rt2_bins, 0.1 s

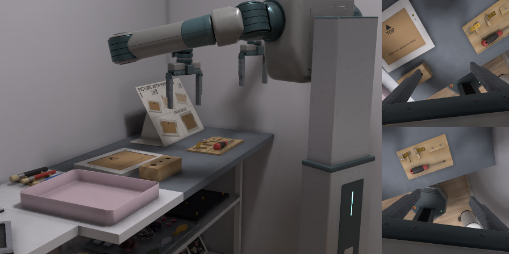R 488 -179 297, 0 0 -100, 0 -100 0, 128. L 479 206 238, 0 0 -100, 0 -100 0, 128. Base. Camera -1142 1399 580, 78 -59 -21, -60 -80 0

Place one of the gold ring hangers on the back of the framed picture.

0 128 127 128 128 128 128 0 128 127 128 128 128 128 0 124 134 118
